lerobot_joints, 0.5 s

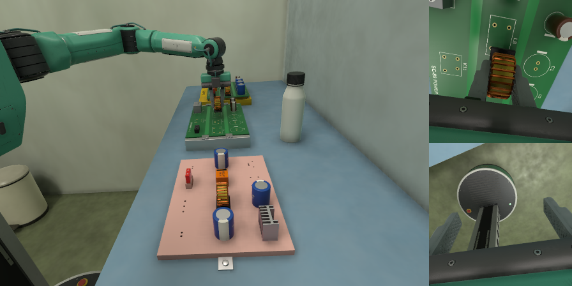R joints 111 53 -81 132 -64 100 -98, 380 -196 284, 0 0 -100, 0 -100 0, 110. L joints 97 74 -104 89 -88 83 115, 561 558 86, 0 0 -100, 98 17 0, 26. Torso joints 723. Base. Camera 730 -316 380, -19 86 -47, 98 18 -7
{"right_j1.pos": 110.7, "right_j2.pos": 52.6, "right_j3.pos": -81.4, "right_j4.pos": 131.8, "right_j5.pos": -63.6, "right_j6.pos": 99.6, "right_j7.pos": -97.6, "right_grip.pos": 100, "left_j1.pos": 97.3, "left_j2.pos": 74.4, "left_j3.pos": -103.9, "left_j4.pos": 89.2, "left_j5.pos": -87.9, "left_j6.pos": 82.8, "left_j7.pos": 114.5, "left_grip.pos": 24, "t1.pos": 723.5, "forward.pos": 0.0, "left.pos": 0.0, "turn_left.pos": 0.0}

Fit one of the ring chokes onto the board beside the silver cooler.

{"right_j1.pos": 110.8, "right_j2.pos": 52.6, "right_j3.pos": -81.4, "right_j4.pos": 131.7, "right_j5.pos": -63.6, "right_j6.pos": 99.7, "right_j7.pos": -97.6, "right_grip.pos": 100, "left_j1.pos": 95.7, "left_j2.pos": 76.6, "left_j3.pos": -104.0, "left_j4.pos": 87.8, "left_j5.pos": -88.4, "left_j6.pos": 81.2, "left_j7.pos": 111.1, "left_grip.pos": 0, "t1.pos": 723.4, "forward.pos": -0.2, "left.pos": 0.0, "turn_left.pos": 0.0}
